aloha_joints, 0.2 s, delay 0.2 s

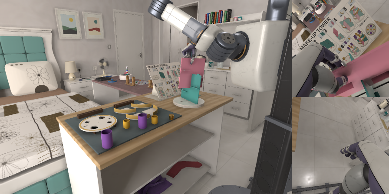R joints 109 96 -68 129 -86 92 -146, 370 -390 377, 0 0 -100, 100 0 0, 96, tips 15 -12 123, 21 106 124, 4 106 125, -13 107 122, -28 104 102. L joints -42 138 54 128 77 -67 98, 490 156 298, 4 -5 -100, -98 -20 -3, 0, tips 15 -37 124, 24 -53 125, 6 -53 125, -10 -43 56, -22 -41 51. Torso joints 695. Base. Camera -580 678 403, 94 -18 -29, -19 -98 -3
[-0.727, 2.410, 0.944, 2.228, 1.343, -1.170, 1.702, 0.01, 0.015, -0.037, 0.124, 0.024, -0.053, 0.125, 0.006, -0.053, 0.125, -0.010, -0.043, 0.056, -0.022, -0.041, 0.051, 1.896, 1.678, -1.187, 2.256, -1.503, 1.600, -2.556, 1.00, 0.015, -0.012, 0.123, 0.021, 0.106, 0.124, 0.004, 0.106, 0.125, -0.013, 0.107, 0.122, -0.028, 0.104, 0.102, 0.695, 0.000, 0.000, 0.000]

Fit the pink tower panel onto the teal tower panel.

[-0.744, 2.412, 0.928, 2.233, 1.311, -1.158, 1.722, 0.00, 0.017, -0.050, 0.119, 0.022, -0.047, 0.123, 0.006, -0.048, 0.122, -0.010, -0.044, 0.055, -0.021, -0.041, 0.052, 1.896, 1.679, -1.187, 2.257, -1.502, 1.600, -2.556, 1.00, 0.015, -0.012, 0.123, 0.021, 0.106, 0.124, 0.004, 0.106, 0.125, -0.013, 0.107, 0.122, -0.028, 0.104, 0.102, 0.695, 0.000, 0.000, 0.000]
